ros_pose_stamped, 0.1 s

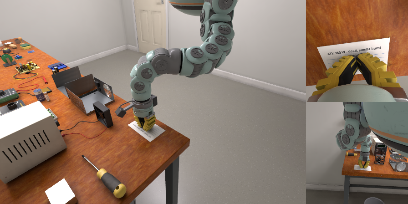R 402 -269 813, 0 0 -100, -71 -71 0, 0. Camera 891 -213 1252, -82 -4 -57, 0 100 -6
pose: {position: {x: 0.4015, y: -0.2694, z: 0.8131}, orientation: {x: -0.924, y: 0.383, z: 0.001, w: 0.002}}
gripper: {position: 0.0000}

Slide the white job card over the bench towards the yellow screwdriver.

pose: {position: {x: 0.4218, y: -0.2711, z: 0.8111}, orientation: {x: -0.924, y: 0.381, z: 0.000, w: 0.004}}
gripper: {position: 0.0003}
